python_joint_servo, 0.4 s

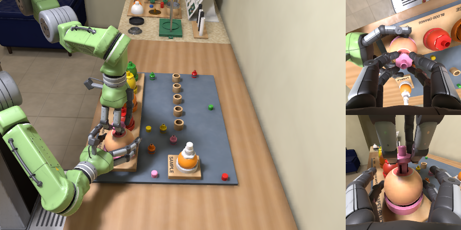R joints 46 -27 65 28 126 -135 23, 410 -204 952, 42 90 -10, 91 -42 0, 116, tips 18 -66 147, 18 66 147, -18 50 149, -18 -51 149. L joints -50 15 53 40 52 -137 -7, 413 -199 1007, 0 -1 -100, 33 95 -1, 20, tips 19 19 146, 18 -17 146, -18 -16 146, -18 17 147. Torso joints 808. Base. Camera 519 -843 1604, 6 76 -65, 100 -3 6
right.servo_j([0.803, -0.470, 1.143, 0.482, 2.206, -2.364, 0.408])
right.gripper.move(0.116)
right.move_thumb(0.018, -0.066, 0.147)
right.move_index(0.018, 0.066, 0.147)
right.move_middle(-0.018, 0.050, 0.149)
right.move_ring(-0.018, -0.051, 0.149)
left.servo_j([-0.872, 0.263, 0.920, 0.695, 0.905, -2.388, -0.128])
left.gripper.move(0.020)
left.move_thumb(0.019, 0.019, 0.146)
left.move_index(0.018, -0.017, 0.146)
left.move_middle(-0.018, -0.016, 0.146)
left.move_ring(-0.018, 0.017, 0.147)
torso.move(0.808)
base.move(0.000, 0.000, 0.000)

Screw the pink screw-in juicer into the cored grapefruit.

right.servo_j([0.803, -0.469, 1.143, 0.481, 2.207, -2.364, 0.409])
right.move_middle(-0.018, 0.040, 0.149)
right.move_ring(-0.018, -0.041, 0.150)
left.servo_j([-0.871, 0.294, 0.794, 0.823, 0.948, -2.449, -0.941])
left.gripper.move(0.005)
left.move_thumb(0.018, 0.010, 0.143)
left.move_index(0.019, -0.003, 0.141)
left.move_middle(-0.018, -0.002, 0.141)
left.move_ring(-0.018, 0.002, 0.141)
